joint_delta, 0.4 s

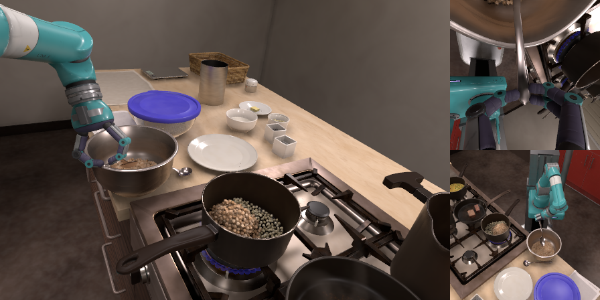R joints -9 21 87 -61 113 45, 395 -38 1064, -25 -45 -86, 39 -86 33, 11, tips 0 -14 108, 10 11 109, -10 12 108. Torso joints 531. Camera -5 -336 1402, 85 16 -51, 26 -96 12

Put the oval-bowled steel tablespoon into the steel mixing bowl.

R493640338353713317489t500504498i500497499m500497499
